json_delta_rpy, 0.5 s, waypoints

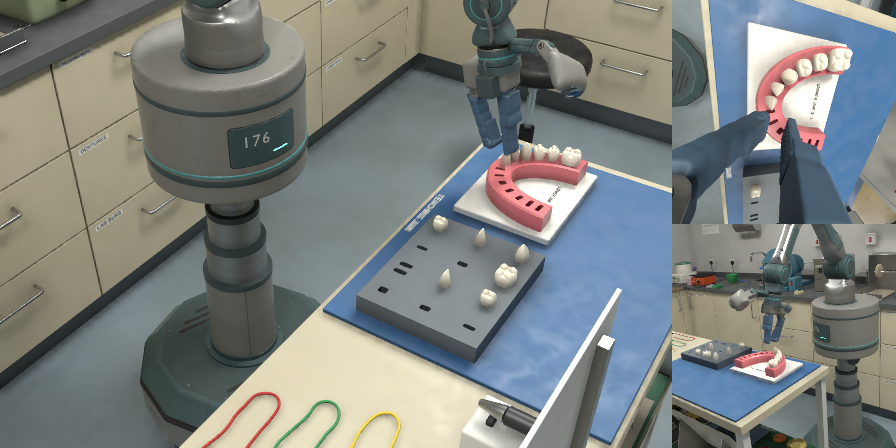R 568 240 989, 26 5 -96, 95 19 26, 19. Base. Camera 1409 -688 1767, -65 45 -61, 57 82 0

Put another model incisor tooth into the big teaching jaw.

{"arm": {"position": {"x": 118.1, "y": -156.7, "z": -24.6}, "rotation": {"roll": 0.0, "pitch": 2.3, "yaw": 10.0}}}
